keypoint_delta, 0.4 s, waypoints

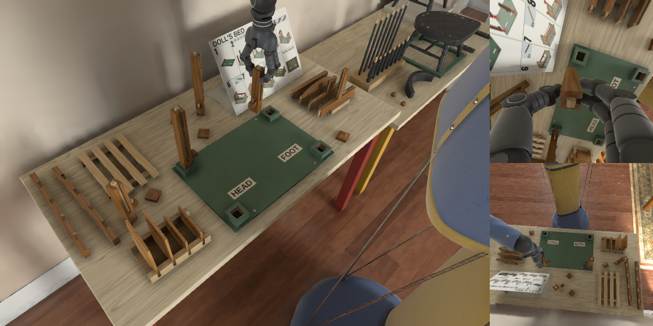R 64 708 998, 0 100 0, 84 0 -55, 26, tips 0 -26 176, 15 23 178, -15 23 178. Base. Camera 1694, 2 77 64, 100 -2 0

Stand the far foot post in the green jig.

R550508524516500497484500503t500521492i500484494m500484494 B500500500
